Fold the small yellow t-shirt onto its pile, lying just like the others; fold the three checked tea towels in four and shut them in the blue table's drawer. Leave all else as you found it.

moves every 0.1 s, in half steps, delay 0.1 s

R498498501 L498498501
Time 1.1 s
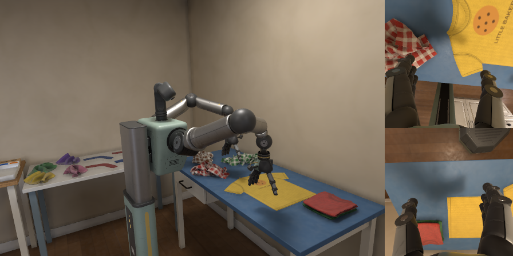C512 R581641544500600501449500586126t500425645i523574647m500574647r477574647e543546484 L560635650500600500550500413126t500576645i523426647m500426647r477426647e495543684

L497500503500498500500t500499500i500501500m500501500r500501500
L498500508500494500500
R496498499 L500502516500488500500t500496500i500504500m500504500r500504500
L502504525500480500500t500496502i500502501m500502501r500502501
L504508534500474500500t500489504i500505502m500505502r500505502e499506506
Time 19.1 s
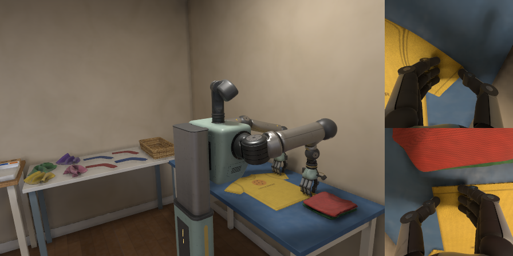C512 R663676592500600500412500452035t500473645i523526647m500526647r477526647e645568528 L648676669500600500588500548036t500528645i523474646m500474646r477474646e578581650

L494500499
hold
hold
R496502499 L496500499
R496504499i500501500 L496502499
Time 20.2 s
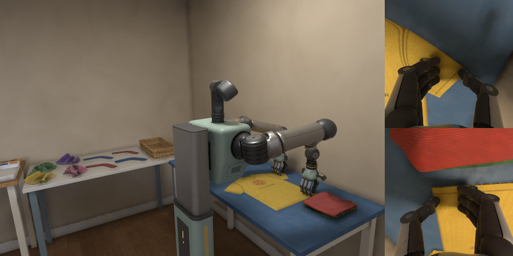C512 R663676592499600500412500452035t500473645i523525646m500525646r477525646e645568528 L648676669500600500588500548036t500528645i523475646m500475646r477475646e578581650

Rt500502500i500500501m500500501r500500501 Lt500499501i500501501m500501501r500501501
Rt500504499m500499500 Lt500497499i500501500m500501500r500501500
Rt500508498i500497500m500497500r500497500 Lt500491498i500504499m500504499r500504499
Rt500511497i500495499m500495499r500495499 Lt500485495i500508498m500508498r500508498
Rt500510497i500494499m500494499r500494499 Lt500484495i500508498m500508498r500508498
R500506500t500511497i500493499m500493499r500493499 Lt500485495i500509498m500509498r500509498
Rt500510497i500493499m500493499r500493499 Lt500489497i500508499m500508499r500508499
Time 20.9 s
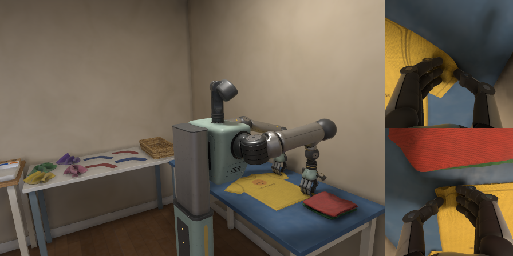C512 R663676592499600500412499452019t500483642i523520645m500520645r477520645e645569529 L648676669500600500588500548014t500514641i523482644m500482645r477482645e578582650

Rt500509497i500494499m500493499r500494499
Rt500505499 Lt500498500
Rt500500501i500498500m500498500r500498500 Lt500502502i500501501m500501501r500501501
Rt500498502i500500501r500500501 Lt500504503i500500501m500500501r500500501
Rt500497502m500500501 Lt500505503i500498501m500499501r500498501
Rt500499501i500500501r500500501 Lt500508504i500497502m500497502r500497502
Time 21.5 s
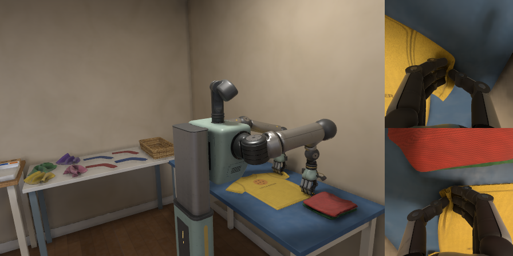C512 R663676592500600500412500452007t500490642i523514645m500514645r477514645e645569528 L648676669500600500588500548004t500510641i523488644m500488644r477488644e578582650

Rt500504499i500497500m500497500r500497500 Lt500505503
Lt500500501i500499501m500499501r500499501
Rm500497500r500497500 Lt500494498i500502500m500502500r500502500
Rt500505499i500497500m500496500r500497500 Lt500492497i500503499m500503499r500503499
Rt500506497i500496499m500495499r500496499 Lt500489495i500506498m500506498r500506498
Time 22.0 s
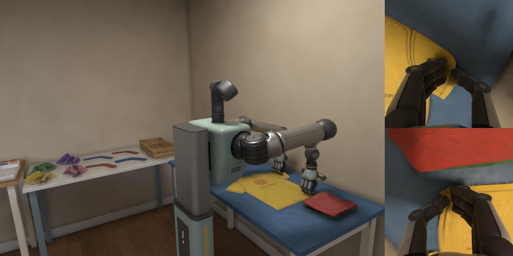C512 R663676592500600500412500452002t500492641i523511645m500512645r477511645e645569528 L648676669500600500588500548006t500511643i523488645m500487645r477488645e578582650

Rt500509496i500495498m500494498r500494498 Lt500488495i500506498m500506498r500507498
Rt500512494i500493498m500491497r500493498 L498502500t500486493i500508497m500508497r500508497
Rt500513494i500494498m500490497r500493498 Lt500486493i500507498m500509497r500507498
Rt500513493i500495499m500489497 Lm500511497
Rt500514493i500496499r500496499 Lt500487493r500504499
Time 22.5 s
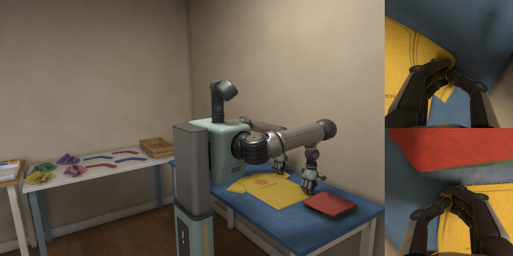C512 R663676592500600500412500452000t500495641i523504643m500513645r477504643e645569528 L648676670500600500588500548000t500504641i523497642m500487645r477496643e578582650

Rm500487496 Li500502500m500513497
Ri500497499r500497499 Lt500487493m500513496r500503499
Rm500486496r500497499 Lr500503499
Rt500514492r500497499 Lt500487493i500501500m500514496r500504499
Rr500497499 Li500501500
R499502498 L495500497t500486493
R497496497i500499500 L495496497i500501500
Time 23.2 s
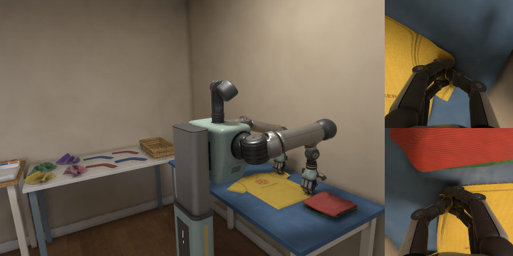C512 R663676592500600500412500452000t500496641i523501642m500513646r477502643e645568528 L648676669500600500588500548000t500503641i523500642m500487646r477499643e578581650

R497486497t500514492m500485495 L494486499t500486492i500502500m500515495r500503499
R497476497t500514492i500499500r500497499 L493476496m500517494
R494466499i500499500e496478501 L491466496t500488493r500503499
R494464499i500499500m500483494r500497499 L490462498t500488493i500502499r500503499
R496464499t500513493i500499500r500497499 L492464498
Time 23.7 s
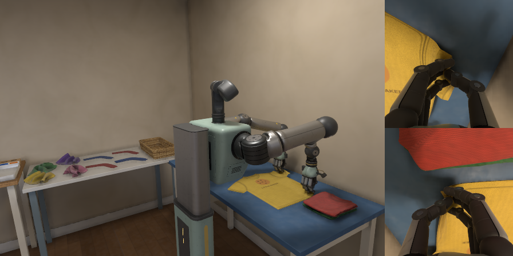C512 R663669591500600500412500452000t500499640i523499642m500514647r477501643e644564527 L647669669500600500588500548000t500500640i523502642m500485648r477500642e576576653

R497472497i500499500 L492472498m500519493
R497480497i500499500r500497499 L492480498
R496486499i500498500 L495488497
R498492500t500513492m500481493r500497499 L497492497t500488493r500503499
hold
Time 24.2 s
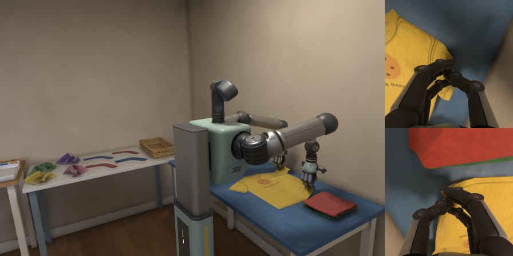C512 R662665591500600500412500452000t500499641i523498642m500515648r477500643e644561526 L647665669500600500588500548000t500499640i523503641m500485648r477501642e575573654

Rr500497499
Rt500514492
Li500501500
hold
Ri500499500r500497499 Lm500520493
Rm500480493 Lt500488493
hold
Rr500497498 Lm500520492r500503499
Rt500514491 Lt500487493i500501500
R498498500500500498500r500497498 L494494499m500521492
R500496502r500497499 L494486499502500499500t500487492
R505492503503500497500 L492472498503500497500r500503499
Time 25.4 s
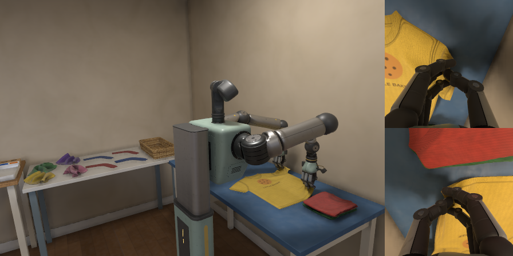C512 R662665591500600500412500452000t500500641i523496642m500515648r477498642e644561526 L647664669500600500588500548000t500498641i523504641m500484649r477502643e575572654

R507488506503500495500 L488458497503500495500i500501500r500504498
R508486508504500493500m500479492 L486448497504500493500t500487492
R510482511504500491500 L487442495504500493500m500522491
R512478509506500491500 L489438495504500493500
R513476507506500491500 L491438496504500491500r500502499
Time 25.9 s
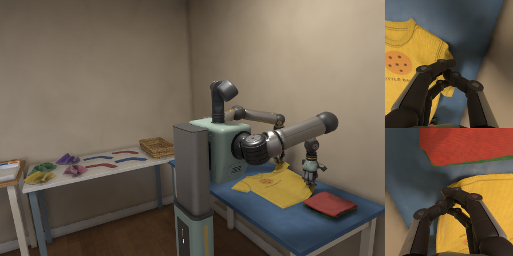C512 R665662594506600503412507452000t500500641i523496642m500515648r477497642e644559524 L645652668506600504588493548000t500498640i523505641m500484649r477504642e567562662

R511474507504500493500i500499499 L491438496504500491500
R510472509504500493500 L490438498504500493500
R510470511504500491500 L492438500506500493500
R510468509506500491500 L494440499506500493500
R511464507506500491500 L496438499504500491500e480456497
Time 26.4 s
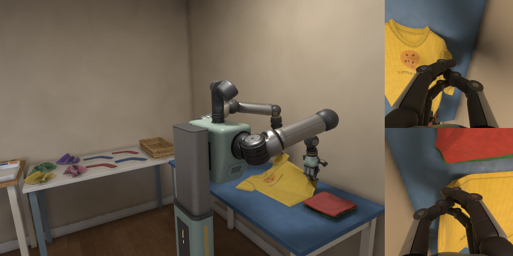C512 R669655597514599508413516453000t500500641i523496641m500515648r477497642e643555523 L644636668514599508587484547000t500498640i523505641m500484649r477504642e560552666

R511462507507500489500 L496438499505500489500e476452496
R508456508507500487500 L494436499507500489500
R508450508507500489500 L494440501507500489500
R508446508507500489500 L498438501507500489500
R510442509507500489500e489470495 L498438501507500489500
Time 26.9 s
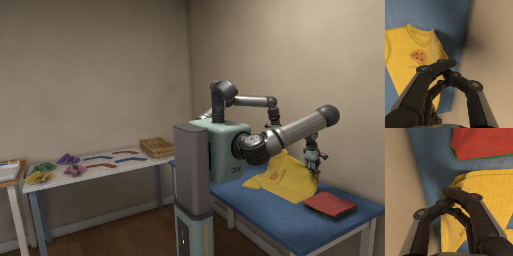C512 R672643599523596514415527454000t500500641i523496641m500515648r477497642e641549519 L643619668524596514585473546000t500498640i523505641m500484649r477505641e552541666

R508442508507500489500 L498438500507500489500
R506436508507500487500 L498438501507500489500
R507436506507500489500 L496440501507500489500
R507436506505500489500 L496440501507500489500
R508436508505500489500 L498438501507500487500
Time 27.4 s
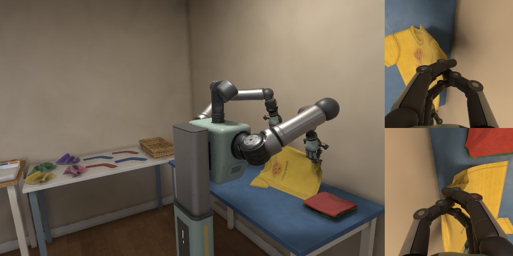C512 R675627601533592520419538456000t500500641i523496641m500515649r477497642e638541516 L643603669533592520581462544000t500498640i523505641m500484649r477505641e545534666

R506436508507500489500 L498440501507500489500e481474492
R505438505507500489500 L498438501507500489500e479464483
R505440505507500487500 L498436500507500489500e480464481
R505440503507500489500 L498438500507500489500e483472486
R505440505507500489500 L500440502507500489500m500523491
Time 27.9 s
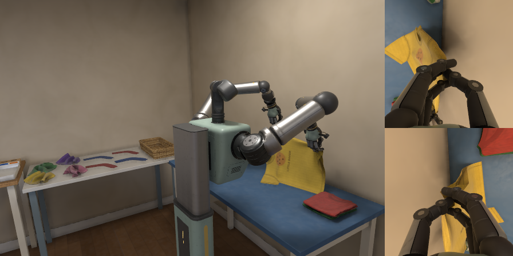C512 R678611604543587525424549458000t500500641i523496641m500515649r477497642e635535513 L644586670543587525577451541000t500498640i523505641m500484649r477505641e539526663

R507440506507500489500 L499440504507500489500
R505442505507500489500 L499440504507500489500
R505440505507500489500e484478496 L499438504507500489500
R503440503507500489500e482476498 L500438502505500489500
R501438502507500489500 L500438502505500489500
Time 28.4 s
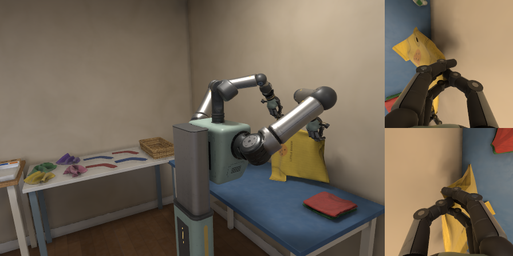C512 R680595605551581530429559462000t500500641i523496641m500515649r477497642e631529511 L644570671551581530572441538000t500497640i523505641m500484649r477505641e534521661

R503438505507500489500 L500440502507500489500
R503438505507500489500t500514492 L501440502507500489500
R503440503507500489500 L503442503507500489500
R501446502504502491500 L501444502506500491500
R501450502504502491500 L500452502506500491500
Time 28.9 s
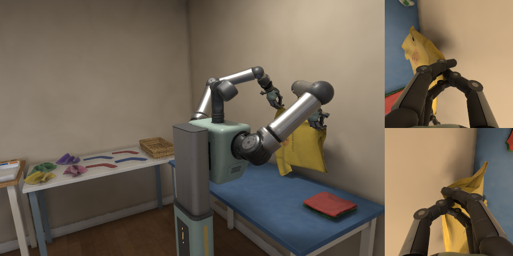C512 R681579607558574535435568465000t500501641i523496641m500515649r477497642e627524509 L645555672558574534565433534000t500497640i523505641m500484649r477505641e532517658

R500464502504500493500 L500464502
R500476500r500498499 L500478502503498497500
L500490498
R498496500 L499496498500500498500e499496496
Rt500514491
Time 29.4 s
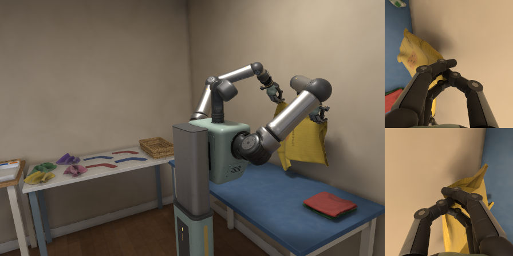C512 R682572607561571536437571467000t500501641i523496641m500515649r477497642e626523509 L646548673561571536563429533000t500497640i523505641m500484649r477505641e531516657

hold
hold
hold
hold
hold
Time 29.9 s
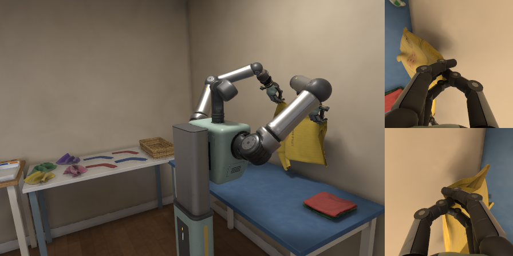C512 R682572607561571536437571467000t500501641i523496641m500515649r477496642e626523509 L646548673561570536562429533000t500497640i523505641m500484649r477505641e530515657

hold
hold
hold
hold
hold
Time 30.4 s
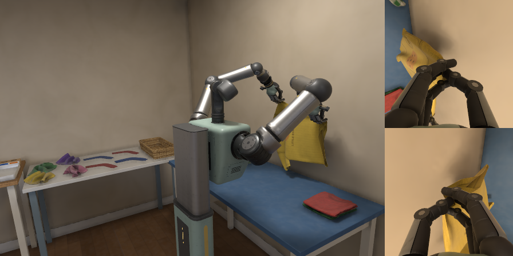C512 R682572607561571536437571467000t500501641i523496641m500515649r477496642e626523509 L646548673561570536562429533000t500497640i523505641m500484649r477505641e530515657

hold
hold
hold
hold
hold
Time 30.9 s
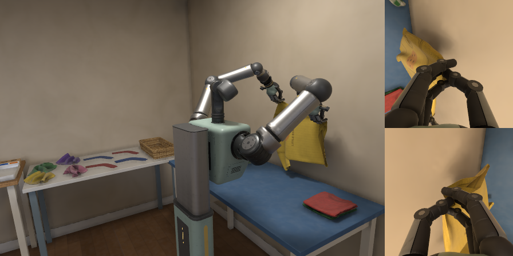C512 R682572607561571536437571467000t500501641i523496641m500515649r477496642e626523509 L646548673561570536562429533000t500497640i523505641m500484649r477505641e530515657

hold
R493500494 L491500496500500502500
R486502491499500504500 L485502492497500503500
R475504484496500507500 L473506483496500507500
R464508479493500511500 L462510477493500511500
R456514475492500515500e489488495 L455512473491500514500e486486489
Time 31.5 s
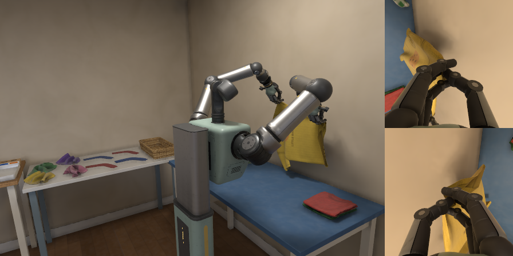C512 R677573605557575534434567465000t500501641i523496641m500515649r477496642e625522507 L641550670557574534566433535000t500497640i523505641m500484649r477505641e529515657

R453516473490500516500e479478493 L451516472490500516500e485484486
R452518470490500516500e483482494 L449520472492500517500e484486488
R453522473490500516500e493494494 L449522472490500516500e485486486
R455526473490500516500e499500498 L451524472490500516500e486488489
R457526473490500516500e493494496 L455526473490500516500e493496496
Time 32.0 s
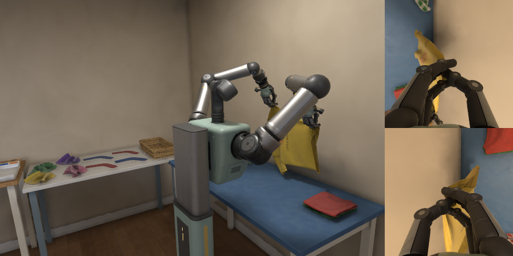C512 R666579598547584528426554460000t500501641i523496641m500516649r477496642e622519505 L629555663547584528574445540000t500497640i523505641m500484649r477505641e523511654

R458528476492500517500e488490497 L456530475490500516500e494498499
R458532478492500517500e496494501 L455532475490500516500e487492493
R458534478490500516500 L454534477490500516500e489494495
R460536478490500516500 L456534475490502516500r500501500
R462538479490500516500 L456538477492500517500
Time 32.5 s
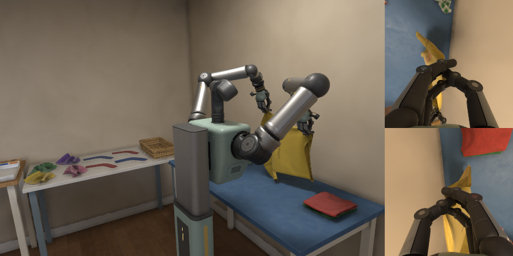C512 R655588592534592520419539456000t500501641i523496641m500516649r477496642e621518503 L617564657534592520581460544000t500497640i523505641m500484649r477505641e519510654

R461538481492500517500 L458538478492500517500i500501500
R459538480492500517500 L458538476490500516500e499502506
R460538478491500514500e501500504 L458538476491500514500e492496498
R460538478491500514500e493494504 L458538478491500514500t500488493e494498501
R460536478492500515500e500500502 L458538478490500516500
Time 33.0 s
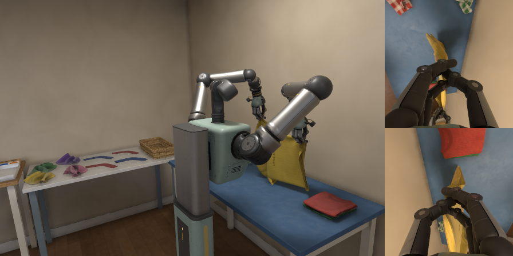C512 R645599586520597512415524453000t500501641i523496641m500516649r477496642e622519503 L606575650521597512585476546000t500497640i523506641m500484649r477506641e516510655

R460538478492500515500 L458538478490500516500
R462542479492500515500m500478491 L460540478492500515500m500524491
R462542479493500513500 L462540479492500515500
R462542479493500513500 L460540476491500514500t500488492
R462540479492500515500 L460540476491500514500m500525490r500501500
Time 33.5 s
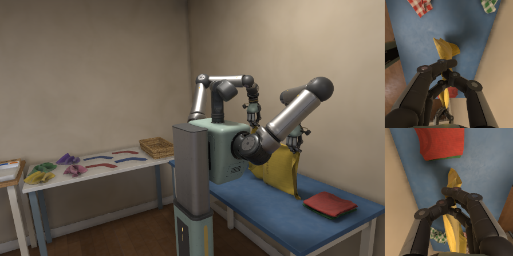C512 R634610580508600505413509452000t500501641i523496641m500516649r477496642e625522503 L595586645507600504587492548000t500496640i523506641m500483650r477506641e516513660

R462542479491500514500 L460542478490502516500i500501500
R461542481491500514500t500513492 L462542479490500516500
R463542481493500513500 L462542479491500514500
R464544479493500513500 L463544481492500515500e509514514
R466544480493500513500 L462544479492500515500
